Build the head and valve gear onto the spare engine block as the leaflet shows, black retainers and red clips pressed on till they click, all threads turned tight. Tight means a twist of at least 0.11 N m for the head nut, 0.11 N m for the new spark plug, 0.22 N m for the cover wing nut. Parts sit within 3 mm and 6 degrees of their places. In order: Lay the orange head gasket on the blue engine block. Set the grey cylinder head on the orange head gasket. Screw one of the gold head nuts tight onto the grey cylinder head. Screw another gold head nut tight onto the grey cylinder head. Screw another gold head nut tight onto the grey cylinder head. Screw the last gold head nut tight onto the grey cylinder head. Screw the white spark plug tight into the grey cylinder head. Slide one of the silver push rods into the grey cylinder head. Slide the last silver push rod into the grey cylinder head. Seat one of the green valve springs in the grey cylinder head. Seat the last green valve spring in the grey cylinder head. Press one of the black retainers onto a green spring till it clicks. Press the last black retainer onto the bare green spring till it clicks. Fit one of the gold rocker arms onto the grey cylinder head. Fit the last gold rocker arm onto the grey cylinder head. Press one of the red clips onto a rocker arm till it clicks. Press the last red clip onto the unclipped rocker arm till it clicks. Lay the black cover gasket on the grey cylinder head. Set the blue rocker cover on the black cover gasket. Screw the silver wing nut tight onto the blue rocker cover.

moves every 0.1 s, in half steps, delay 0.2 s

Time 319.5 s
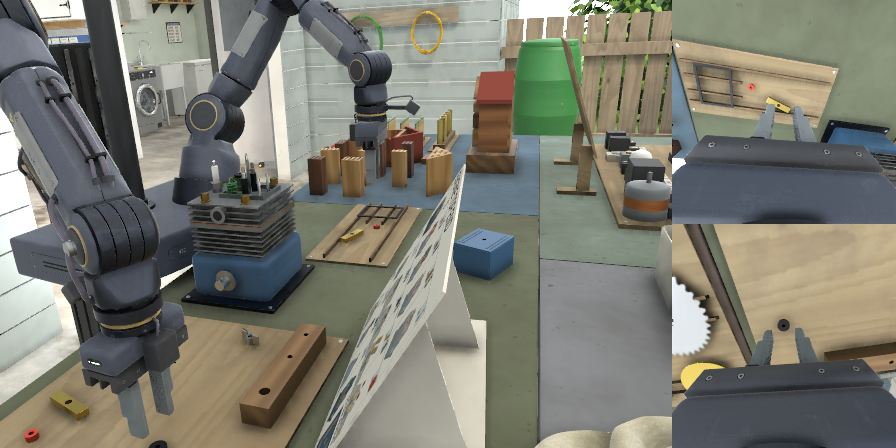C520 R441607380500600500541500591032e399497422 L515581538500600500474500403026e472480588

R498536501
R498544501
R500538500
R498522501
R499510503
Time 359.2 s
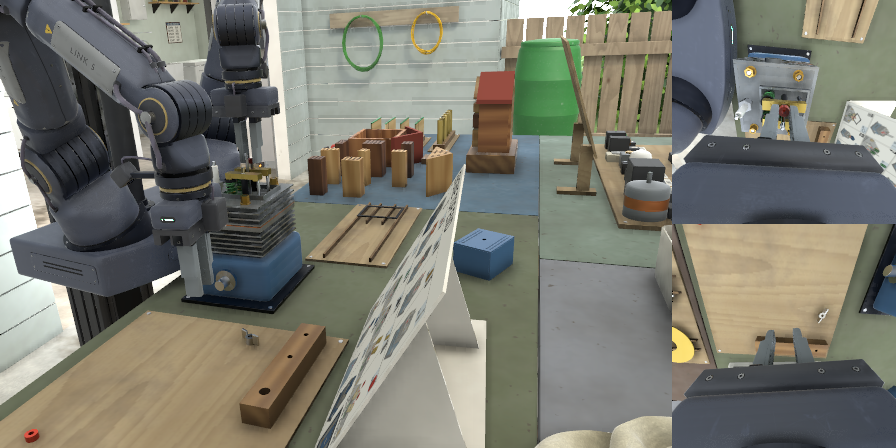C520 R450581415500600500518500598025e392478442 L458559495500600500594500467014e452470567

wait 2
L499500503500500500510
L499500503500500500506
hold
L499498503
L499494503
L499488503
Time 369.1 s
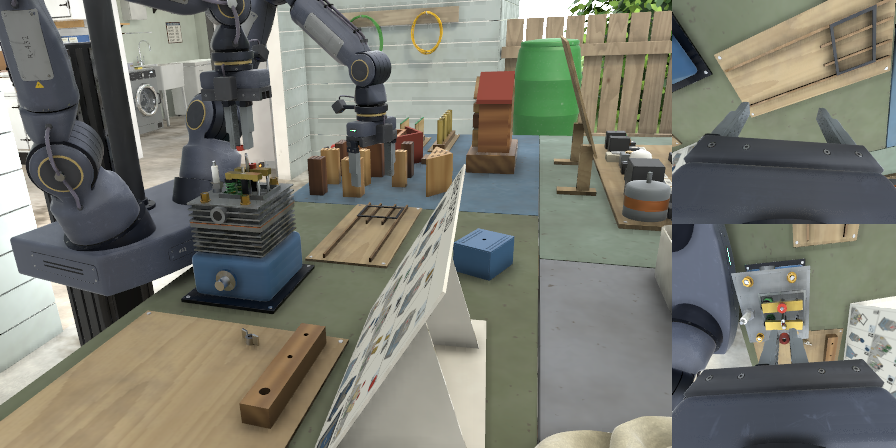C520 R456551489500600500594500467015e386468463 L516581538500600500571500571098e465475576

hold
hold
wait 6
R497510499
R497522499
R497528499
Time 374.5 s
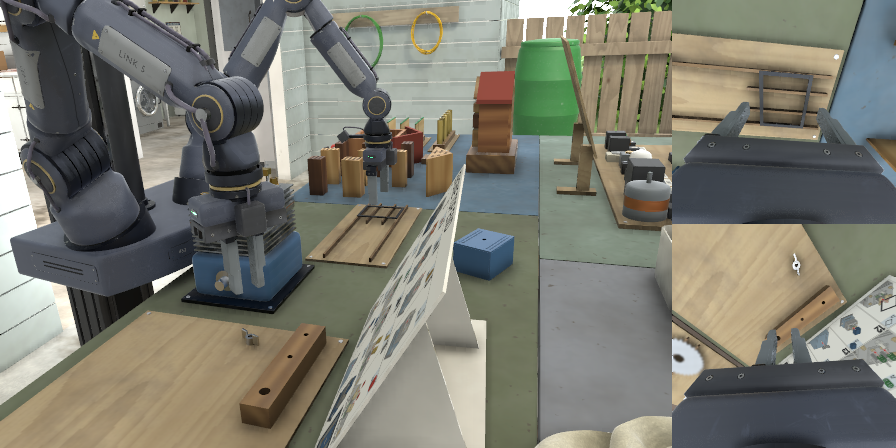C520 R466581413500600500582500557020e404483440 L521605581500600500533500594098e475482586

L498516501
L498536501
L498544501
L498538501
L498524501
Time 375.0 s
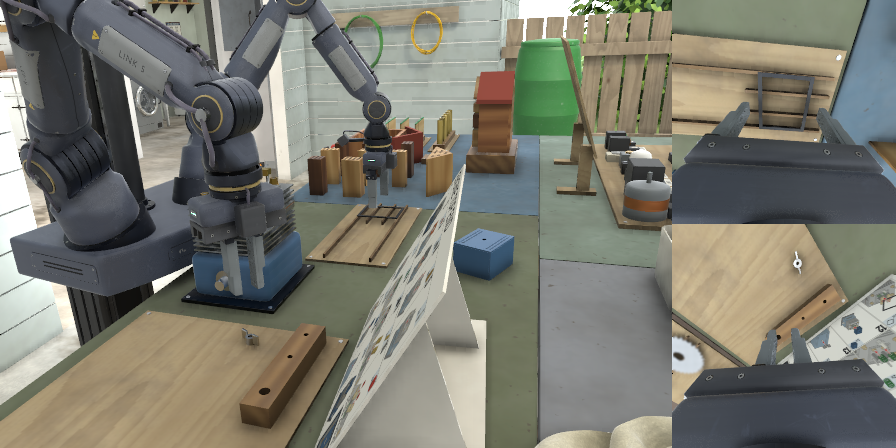C520 R466581413500600500582500557020e404482441 L521609581499600500533500594098e479485585

L498510501
hold
hold
L500500500500500500460
L500500500500500500460
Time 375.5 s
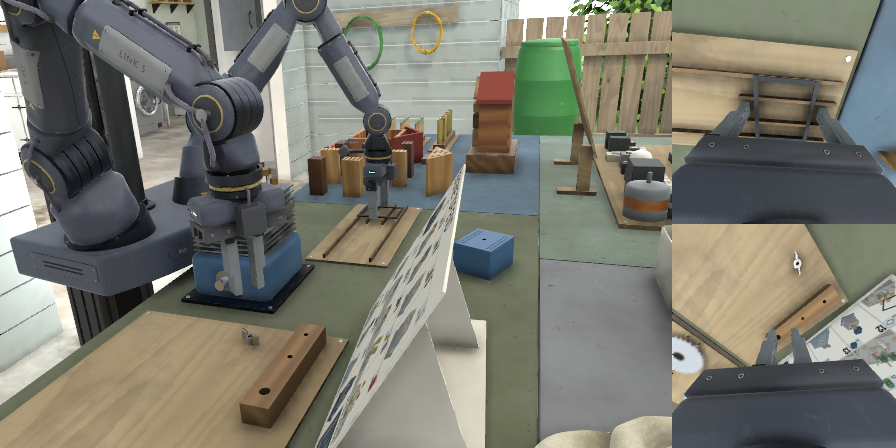C520 R466581413500600500582500557020e404482441 L521614581500600500533500594098e482487584

L498498501499500498460
L498498501499500498460
L498498501500500500490
L497500499500500500490
L498498501500500500490
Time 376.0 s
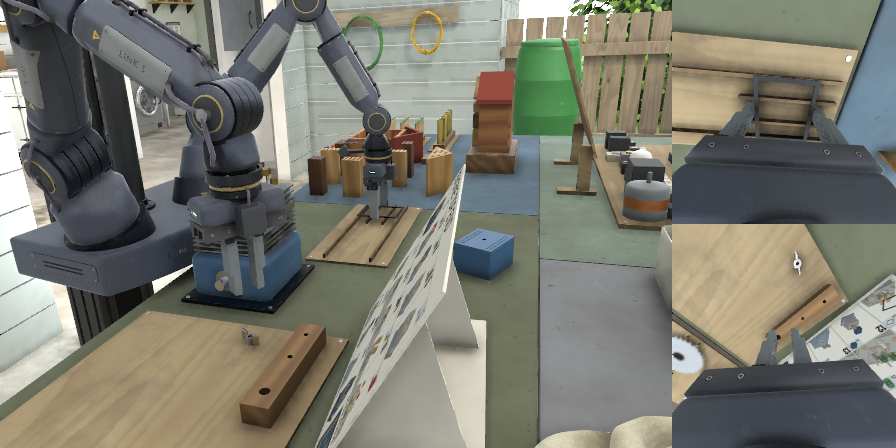C520 R466581413500600500582500557020e404482441 L521614581500600500533500594084e482487585

L498498501
hold
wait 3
L492478493
L484454481
L468434460
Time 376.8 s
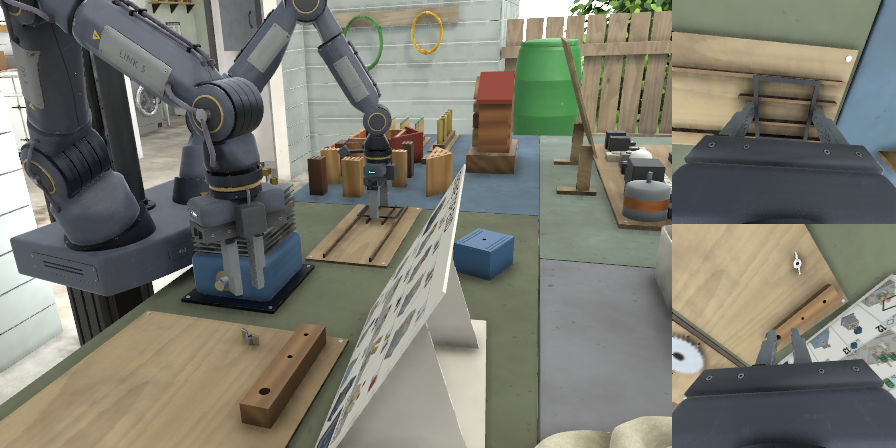C520 R466581413500600500582500557020e404482441 L521613581500600500533500594084e481487584

L455430441
R498500501 L446430430
L442432428
L442434428
L443434425
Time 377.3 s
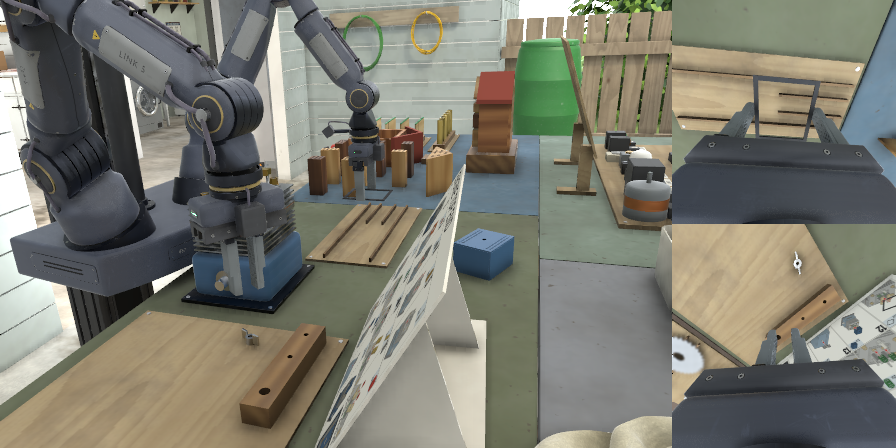C520 R466581413500600500582500557020e405483441 L510595566500600500533500594084e464475582

L443436425
L441438426
L441438426
L441438424
L442440423
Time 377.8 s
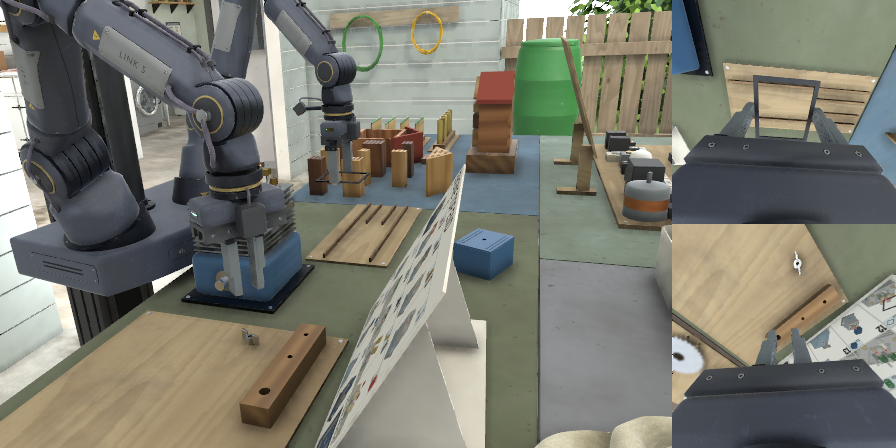C520 R466581413500600500582500557020e405483441 L495578546500600500533500594084e450469586

L442440421
L439440420
L438442423
L439444420
L439446420
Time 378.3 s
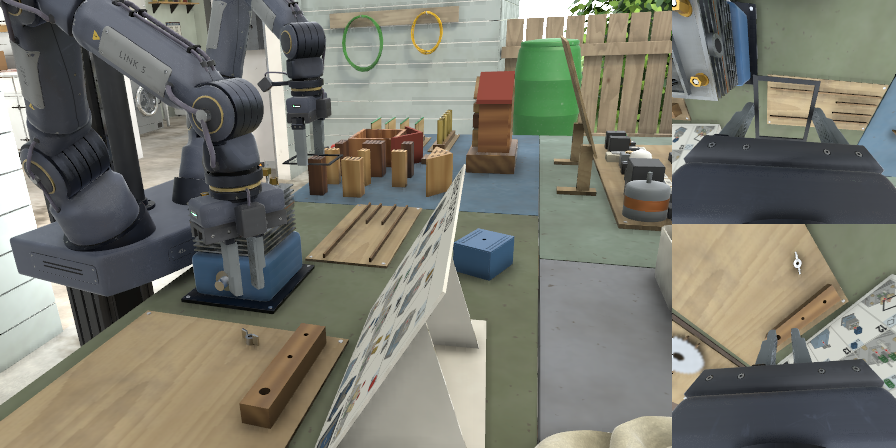C520 R466581413500600500582500557020e405483441 L480563525500600500533500594084e445468586

L438448418
L435450418
L435458418e489496443
L435468418
L446498430
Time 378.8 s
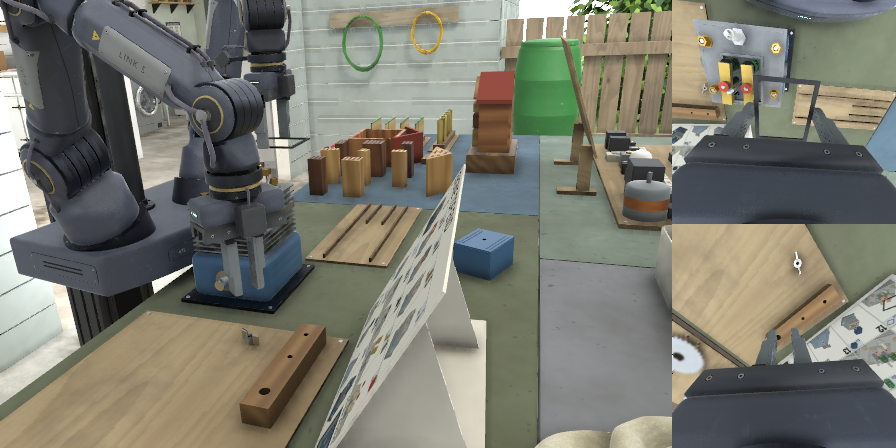C520 R466581413500600500582500557020e405483441 L464550503500600500533500594084e444467575

L458528447
L478548471
L492556493
L500554504
L500548504
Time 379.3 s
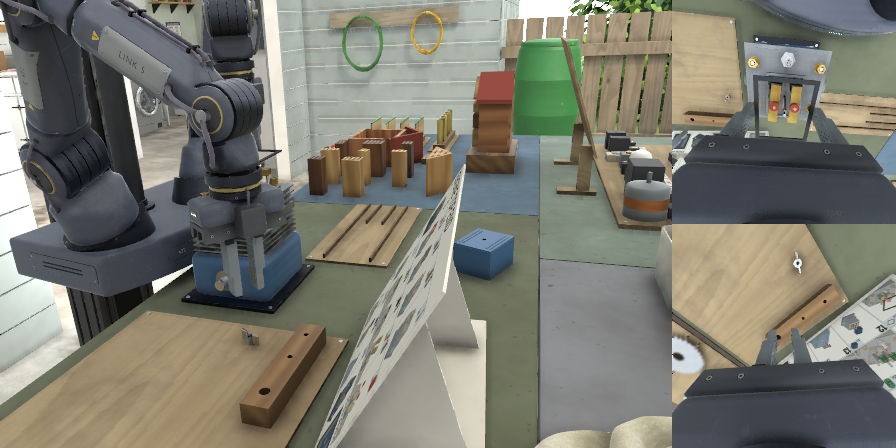C520 R466581413500600500582500557020e405483441 L455557491500600500533500594084e443468563

L499528503
L499510503
hold
hold
hold
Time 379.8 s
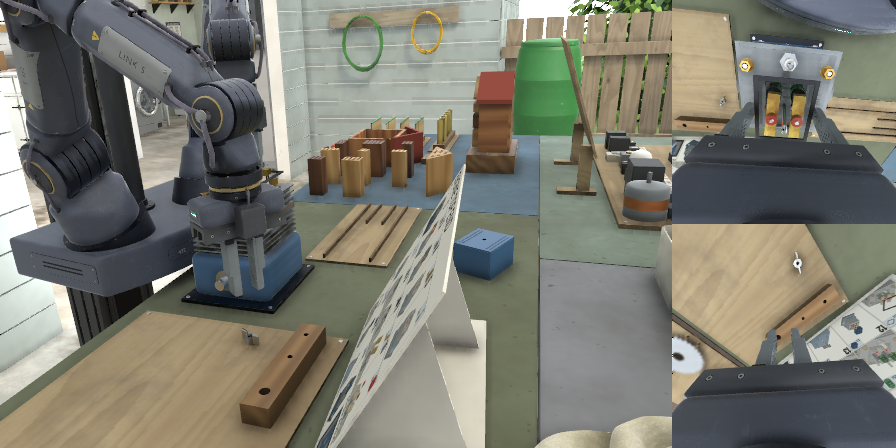C520 R466581413500600500582500557020e405483441 L455564491500600500533500594084e444468560

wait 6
L499506503497500497500
L499512503492500497500
L498516505489500496500
L498516505489500496500
L498516505
L499516503
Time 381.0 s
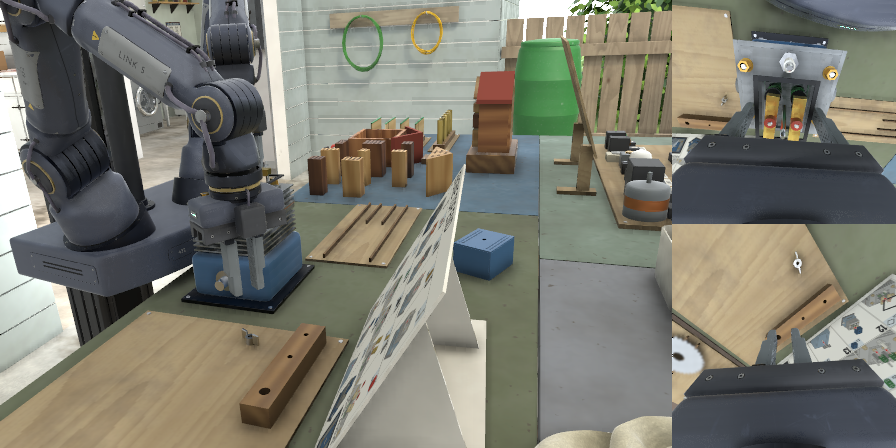C520 R466581413500600500582500557020e405483441 L455566492502600495533504594084e444468562

L502512499
L501506497
hold
L500498500501500502500
L500500500503500501500
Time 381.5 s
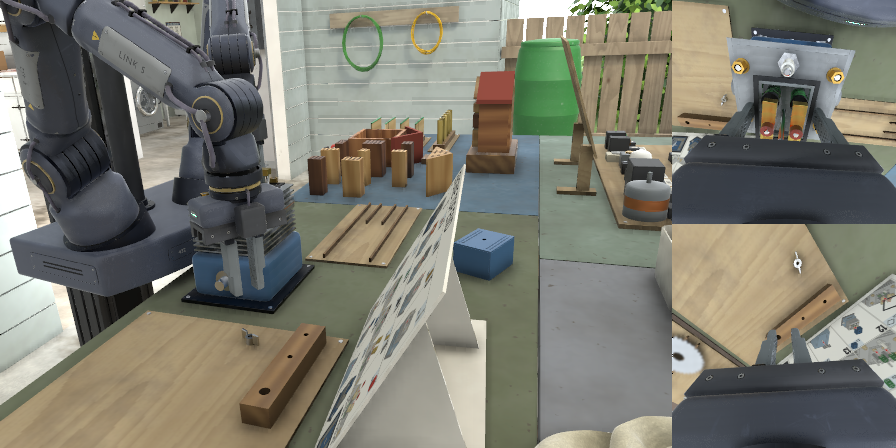C520 R466581413500600500582500557020e405483441 L456570491503600493533505594084e444468561

L500500500503500501500
L500500500503500501500
L500500500503500501500
L499502503503500501500
L499502503503500501500
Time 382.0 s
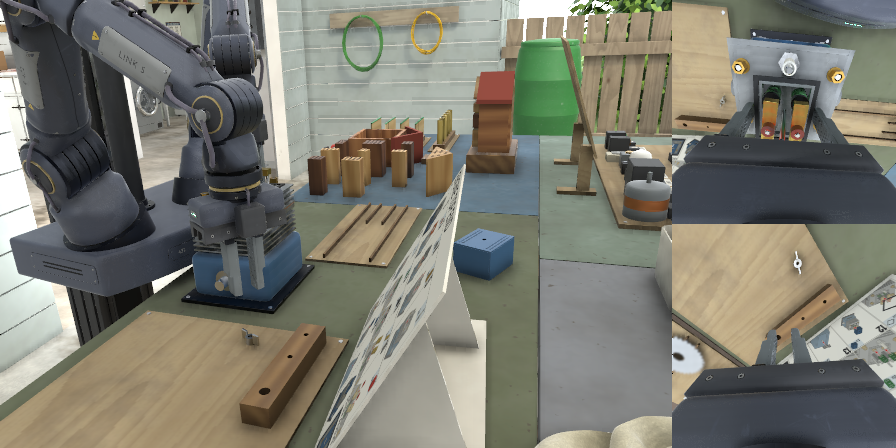C520 R466581413500600500582500557020e405483441 L456570491501600496533503594084e445469559

L498502501503500501500
L498500501504500500500
L499502503503500501500
L499506503503500501500
hold
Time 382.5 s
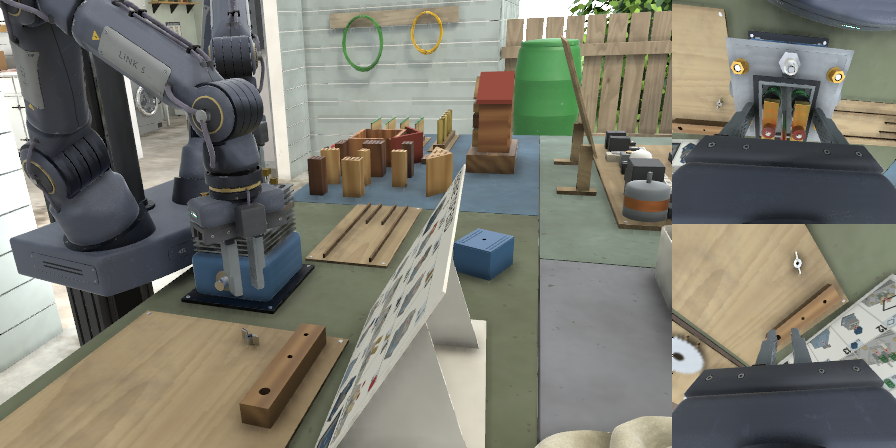C520 R466581413500600500582500557020e405483441 L456570491501600500533500594084e445469557

hold
hold
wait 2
L500500504
hold
hold
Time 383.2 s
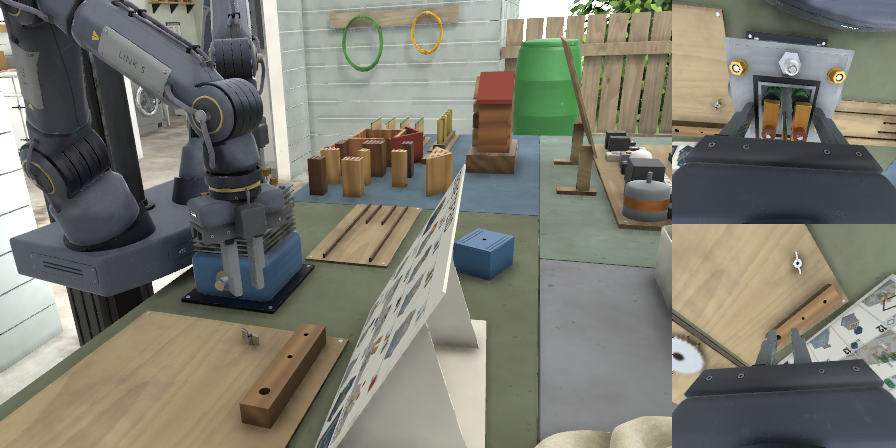C520 R466581413500600500582500557020e405483441 L456571491500600500533500594084e445469556

hold
L499498503500500500510
L499498503500500500508
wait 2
L499496503
L499478503
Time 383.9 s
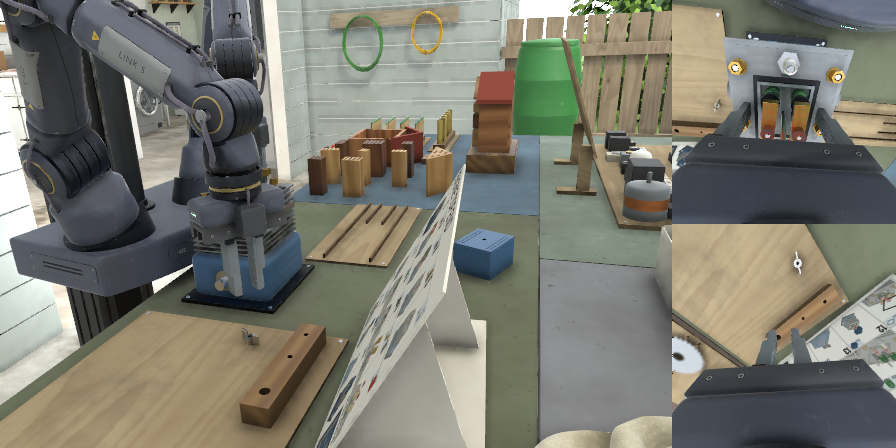C520 R466581413500600500582500557020e405483441 L456571492500600500533500594092e445469556

L504458500500498500500
L536458492500488500500
L571472482500478500500
L596492480500470500500
L604508483500470500500
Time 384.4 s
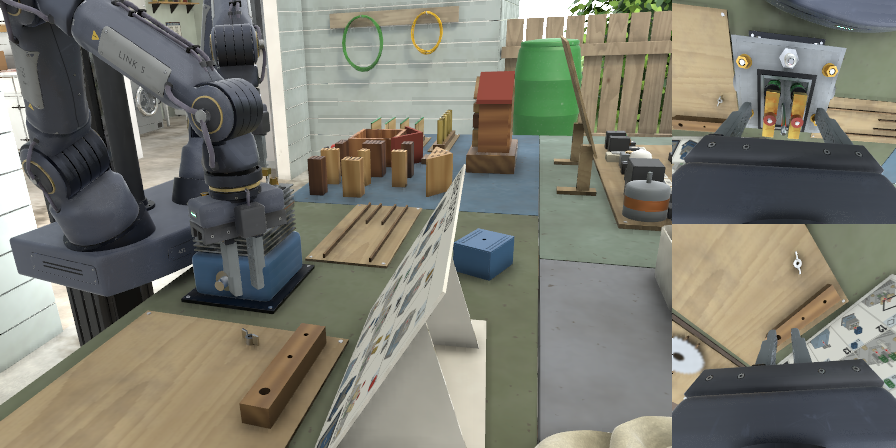C520 R466581413500600500582500557020e405483441 L461564490500600500528500596092e446469557

L608516485499468498500
L606520491499470498500
L606522495499470498500
L607526499500468500503
L606528501500468500500
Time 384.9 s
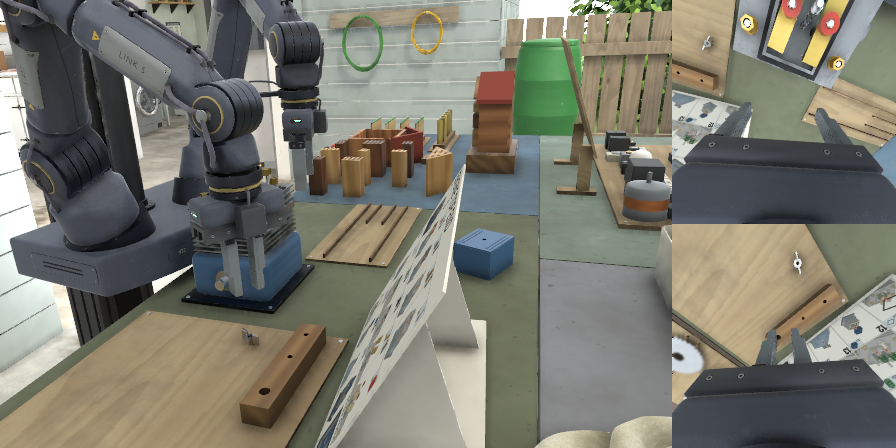C520 R466581413500600500582500557020e404483441 L488567486500600501501499600092e456475548

L605528504499470498500
L603528508499470498500
L602530510497470499500
L604532516497470499500
L603532518499470498503
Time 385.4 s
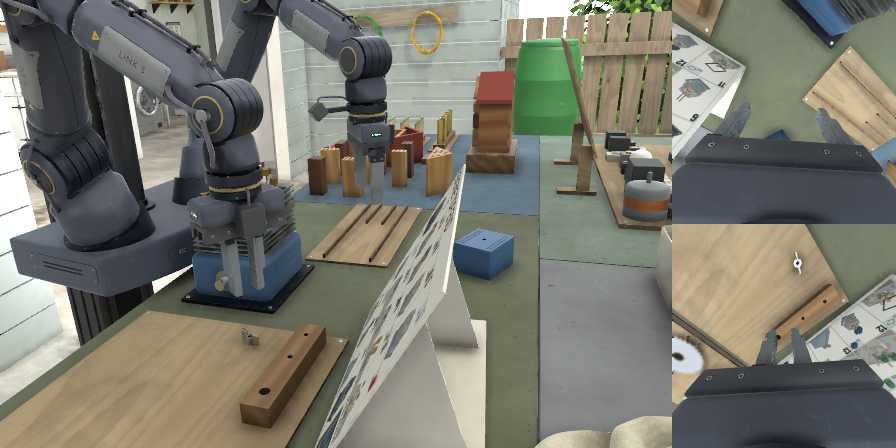C520 R466581413500600500582500557020e404482441 L516575487499600501473499596095e469486540

L602534521499468498500
L599534524499470498500
L599536529500470500500
L598536530500470500500
L597540534499468498500
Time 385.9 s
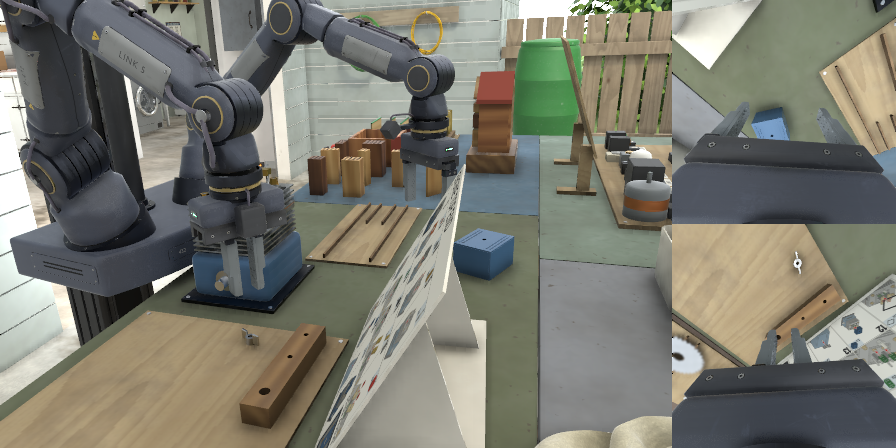C520 R466581413500600500582500557020e404482441 L543584492500600500447500585098e484503536

L592540537499470498500
L570538532499476498500
L548532524499482498500
L524520513
L507510506
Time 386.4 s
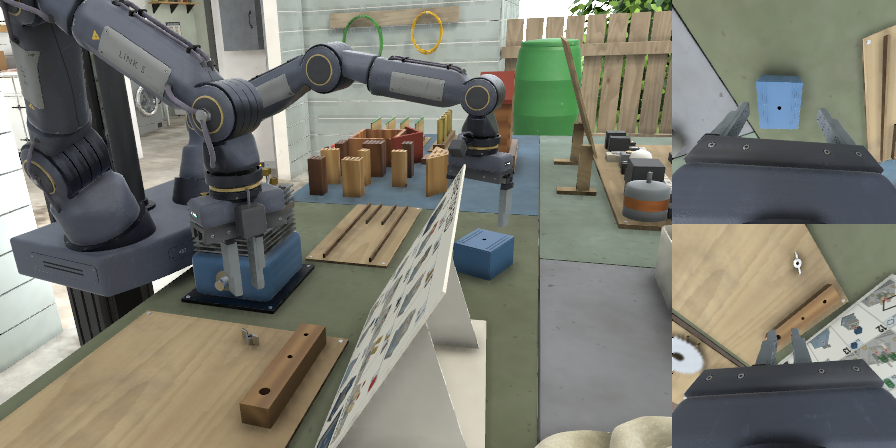C520 R466581413500600500582500557020e404482441 L565594500499600500428499569098e497525536

L498504501
hold
L496502502
hold
hold
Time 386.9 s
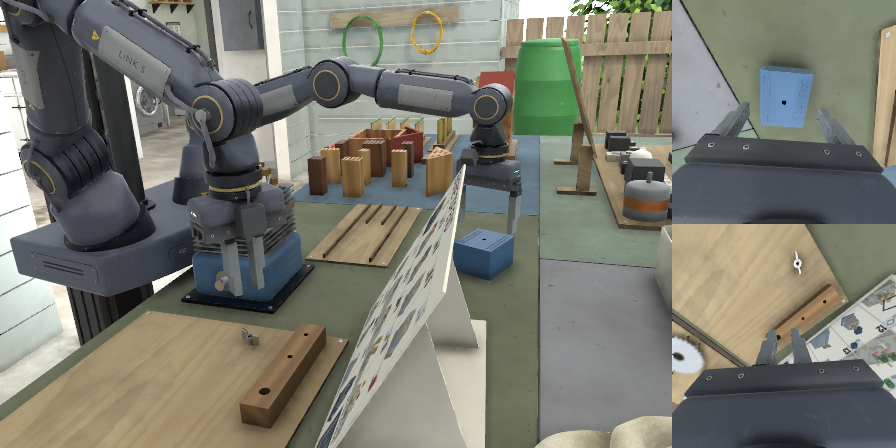C520 R466581413500600500582500557020e404482441 L567597501500600500426500568098e498528536

hold
hold
hold
L496498502
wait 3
L496512502
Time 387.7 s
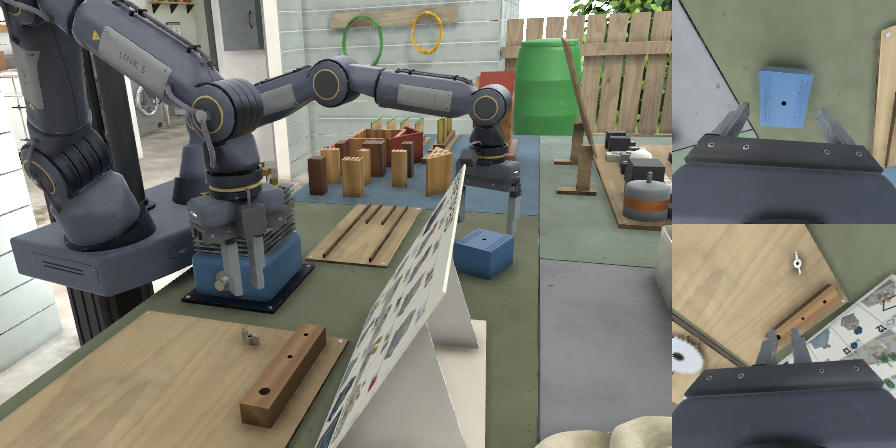C520 R466581413500600500582500557020e404482441 L567597501500600500426500568098e498527536

L496526500
L496536500
L496536502
L497534503
L499528503
L498518501
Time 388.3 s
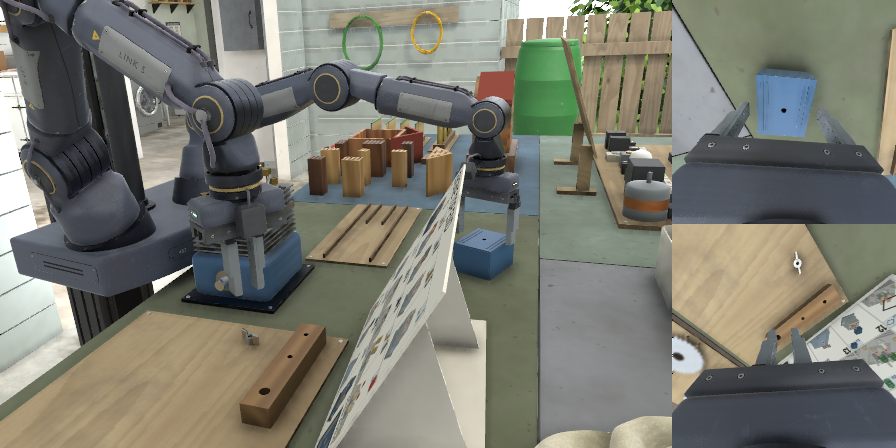C520 R466581413500600500582500557020e404482441 L567605501500600500426500568098e498530536

L498508501
hold
L497500503500500500460
L497500503500500500460
L497498503500500500460
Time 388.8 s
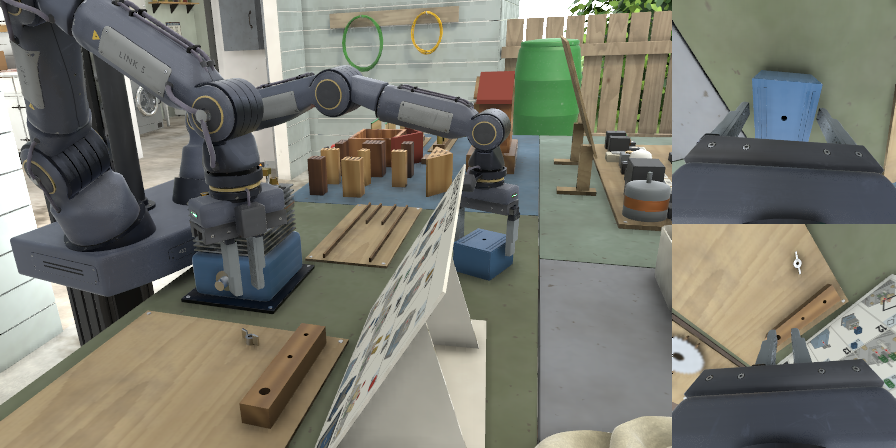C520 R466581413500600500582500557020e404482441 L567608500500600500426500568098e498532536

hold
L498498501500500500460
L498498501500500500460
L498498501500500500490
L496498502500500500490
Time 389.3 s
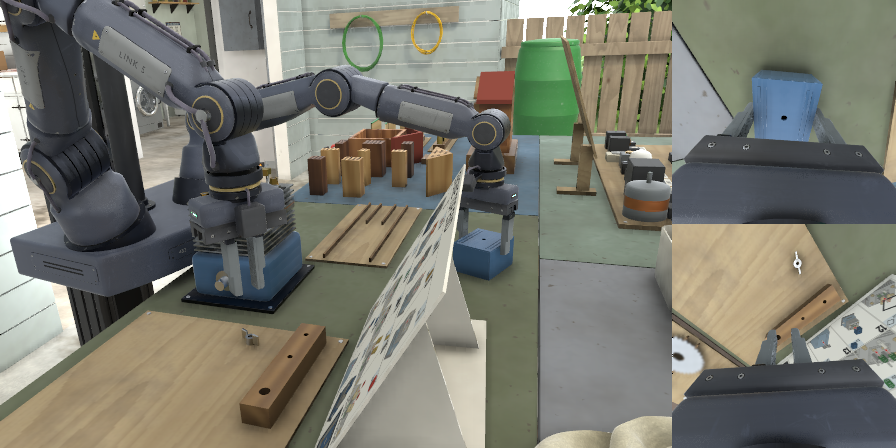C520 R466581413500600500582500557020e404482441 L567608500500600500426500568079e499532536

L497498503500500500490
hold
hold
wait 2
L496478502
L494456501
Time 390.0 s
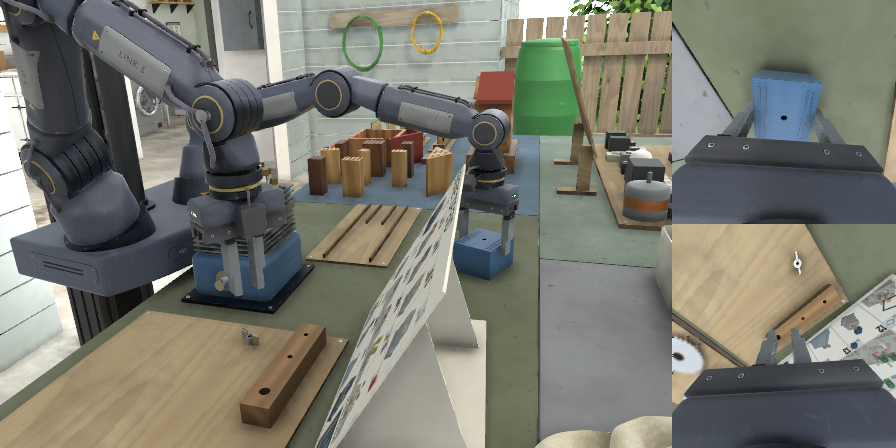C520 R466581413500600500582500557020e404482441 L567608501500600500426500568079e499532536

L471436498499508498500
L444432497500518500500
L425426495500526500500
L417428497500528500500
L412432496500528500500
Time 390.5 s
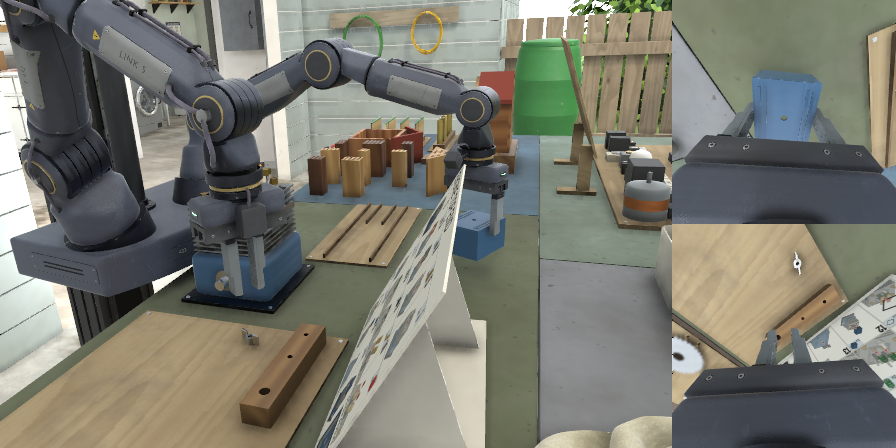C520 R466581413500600500582500557020e404482441 L557594500500600500434500575079e491512537

L410432495501528502500
L409432494501528502500
L409434494501528502500
L407436495500528500500
L407436495500528500500
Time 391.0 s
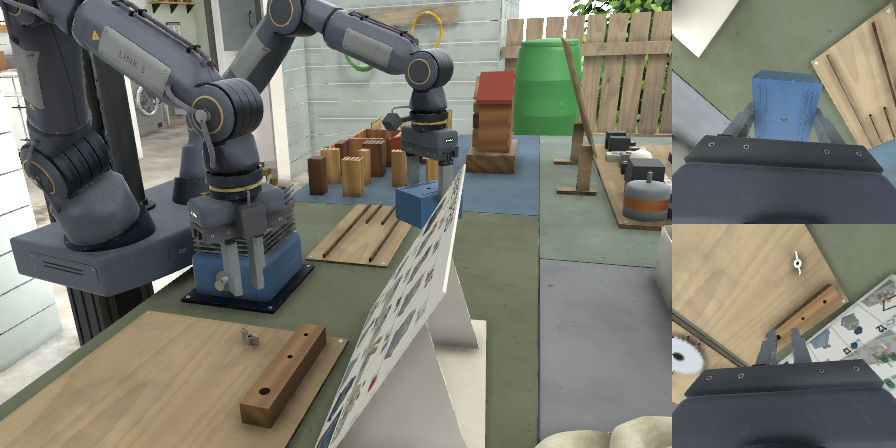C520 R466581413500600500582500557020e404482441 L534577498500600500455500590079e476490543

L407436495501526502500
L409438494501526502500
L406438493500528500500
L404438494500528500500
L403440494501528502500
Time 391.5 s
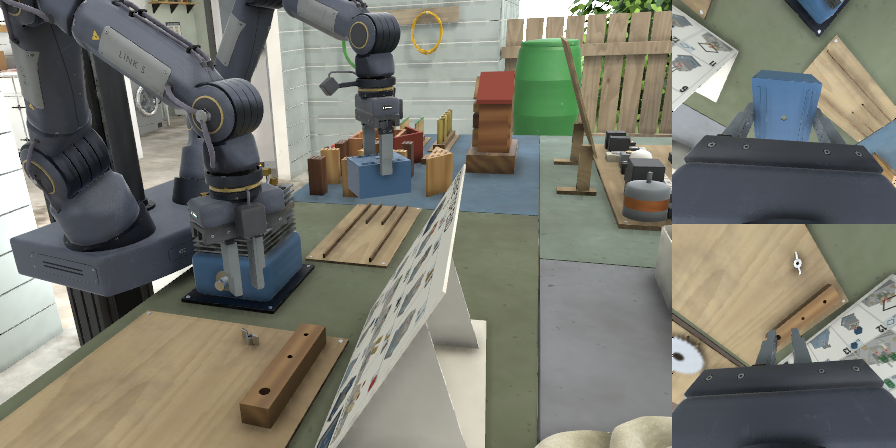C520 R466581413500600500582500557020e404483441 L511561496501600500479500598079e461476552

L405442495501528502500
L405444495500528500500
L404446494500528500500
L400448493500528500500
L401452495501526502500
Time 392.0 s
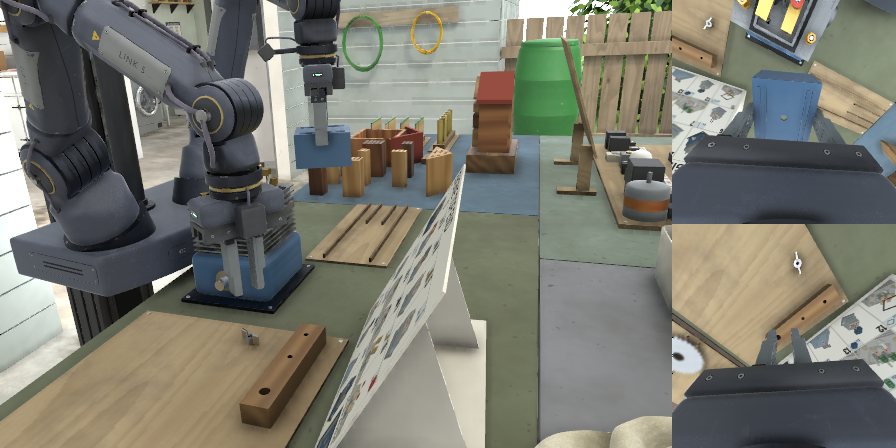C520 R466581413500600500582500557020e404483441 L486546494501600500505500600079e450470562

L401456495501526502500
L401468495501526502500
L416496495500524500500
L435526497500520500500
L464546499500512500500
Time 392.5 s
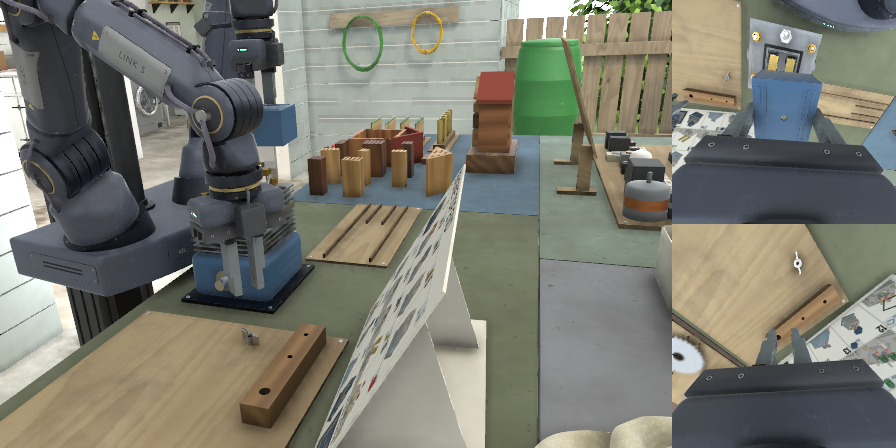C520 R466581413500600500582500557020e405483441 L461538492500600500528500596079e443467567

L485554500
L499552503
L500546504
L499524503
hold
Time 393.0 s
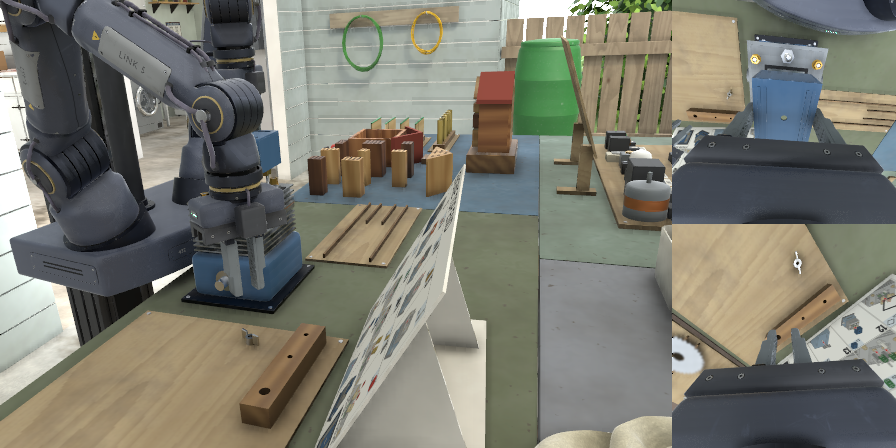C520 R466581413500600500582500557020e405483441 L456551491500600500533500594079e444468564

L499498503
L499498503
hold
hold
hold
L501498502
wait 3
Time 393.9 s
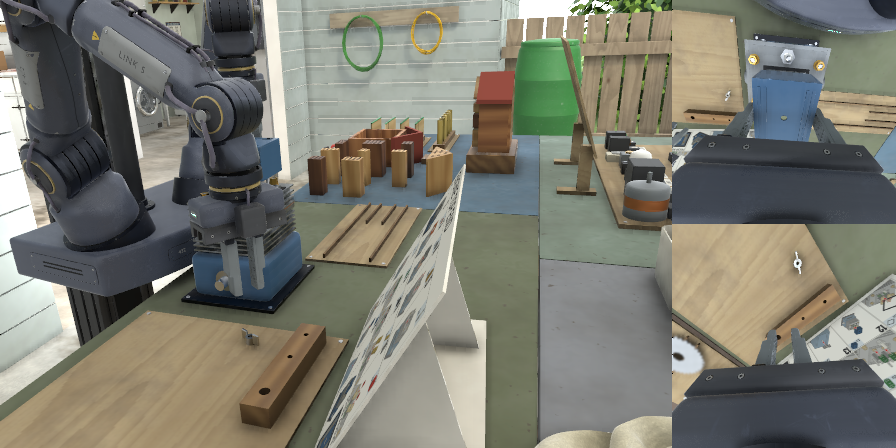C520 R466581413500600500582500557020e405483441 L457552491500600500533500594079e444468564

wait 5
L497506503
L497516503
L499520503
L499520503
L499518503
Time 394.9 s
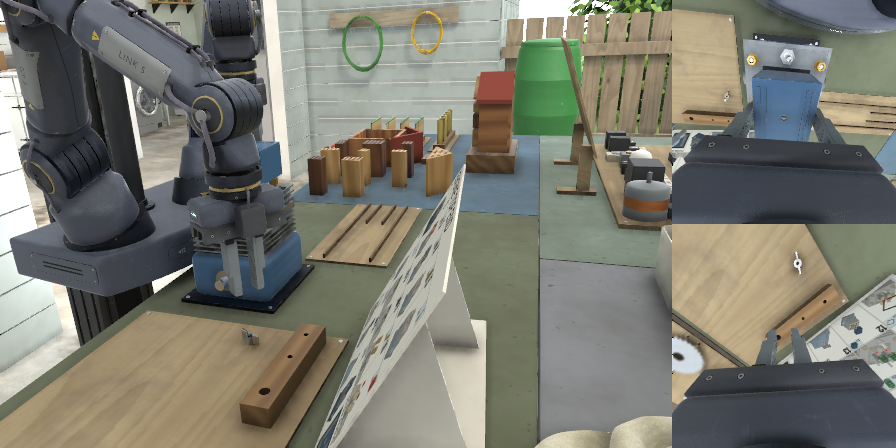C520 R466581413500600500582500557020e405483441 L456555491500600500533500594079e444468563

L499516503
L499514503
L499514503
hold
hold
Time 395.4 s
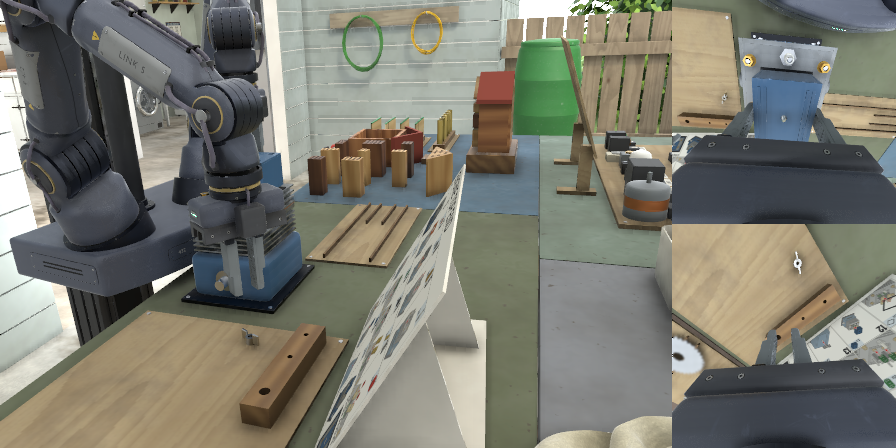C520 R466581413500600500582500557020e405483441 L456560491500600500533500594079e444468561

hold
L499498503500500500513
hold
hold
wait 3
R498504510500496500500 L499488503
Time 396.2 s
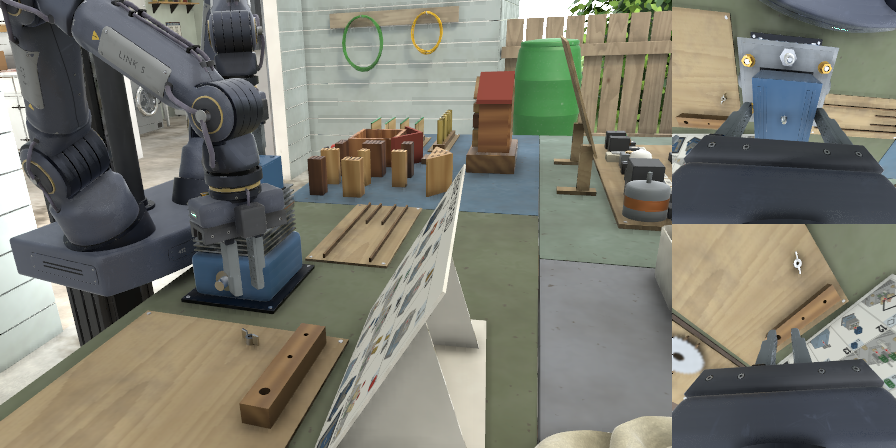C520 R466581413500600500582500557020e405483441 L456560491500600500533500594092e444468561

R495512522500490500500 L499464503
R490524540500480500500 L506446517498504501500
R486536555500474500500 L521442545500512500500
R485544562500470500500 L538452573500516500500
R486546566500466500500 L546466591500518500500
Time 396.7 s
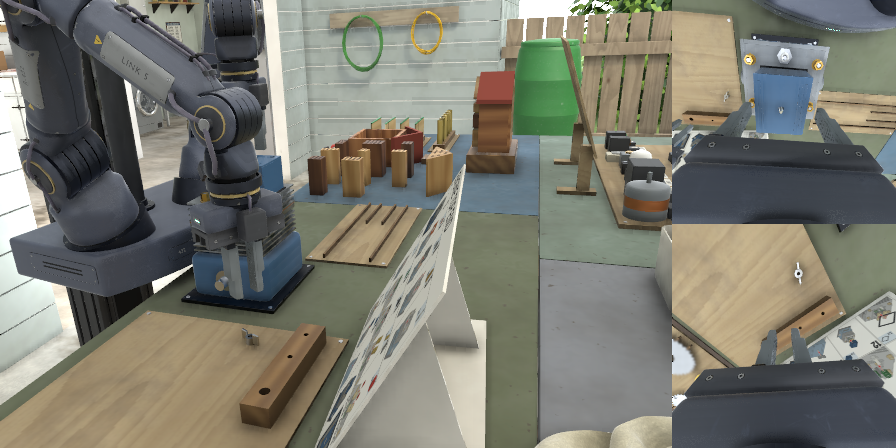C520 R464587420500600500574500567020e404482441 L458551495500600500537500593092e444467568

R485550567500464500500 L554478603500518500500
R485552562500468500500 L555488605500518500500
R486550551500472500500 L555494605500520500500
R491540533500478500500 L553498605502520499500
R495528518500486500500 L552502604502518499500
